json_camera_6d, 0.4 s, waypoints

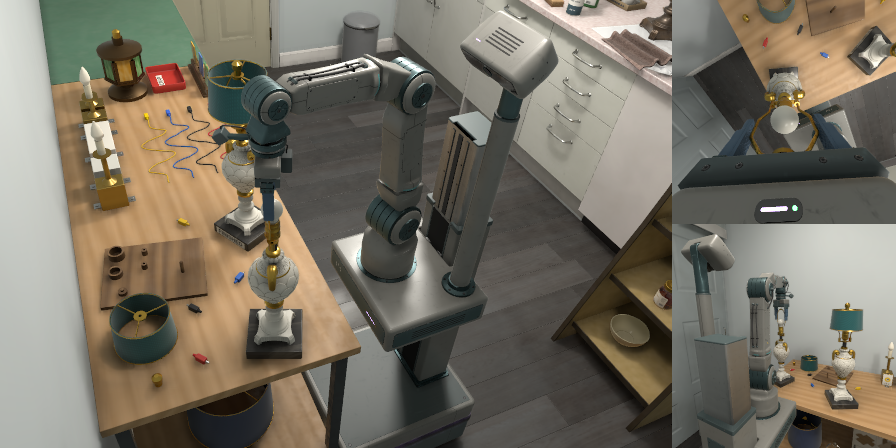R -132 -49 1169, -5 74 67, -4 -67 74, 84. Base. Camera 1204, 5 -74 -67
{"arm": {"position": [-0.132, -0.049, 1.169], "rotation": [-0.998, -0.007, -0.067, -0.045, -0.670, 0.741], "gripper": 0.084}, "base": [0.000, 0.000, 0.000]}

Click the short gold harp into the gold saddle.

{"arm": {"position": [-0.129, -0.049, 1.170], "rotation": [-0.998, -0.006, -0.066, -0.045, -0.670, 0.741], "gripper": 0.078}, "base": [0.000, 0.000, 0.000]}
